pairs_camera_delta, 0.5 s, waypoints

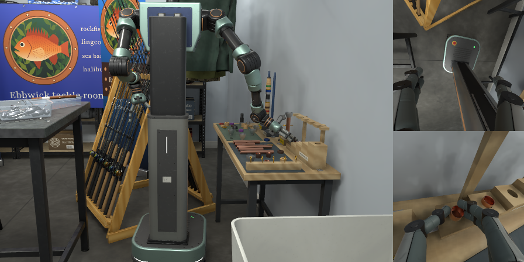R 522 50 1822, 76 60 -25, -26 -7 -96, 18, tips 0 -23 146, 12 6 147, -12 17 147. L -328 -82 2048, 18 98 11, 98 -19 6, 126, tips 0 75 145, 12 -74 147, -12 -74 147. Base. Camera 496, 1 -97 -22

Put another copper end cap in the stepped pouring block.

R: position x=+1 y=-9 z=-2 rotation rx=-1.0 ry=-6.8 rz=-1.9 grip=-18 thumb thumb_x=+0 thumb_y=+23 thumb_z=-9 index index_x=+0 index_y=-14 index_z=-8 middle middle_x=+0 middle_y=-21 middle_z=-9 | L: position x=+0 y=+0 z=+0 rotation rx=+0.2 ry=+0.3 rz=+0.0 | base forward=+0 left=+0 turn_left=+0.0
